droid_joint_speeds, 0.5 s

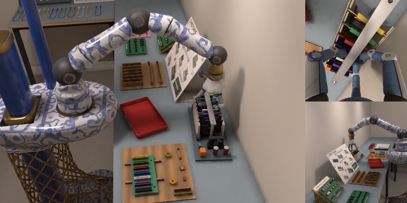R joints -14 56 -30 70 28 62 -14, 641 -25 117, 0 0 -100, 100 -7 0, 29, tips 0 -32 133, 16 9 133, -15 9 133. Torso joints 576. Base. Camera 320 -1063 1003, 5 78 -63, 100 -9 -3

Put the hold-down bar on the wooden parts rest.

[0.00, 0.00, 0.00, 0.00, 0.00, 0.00, 0.00, 0.89, 0.000, 0.000, 0.000, -0.015, -0.009, -0.001, 0.015, -0.009, -0.001, 0.000, 0.000, 0.000, 0.000]
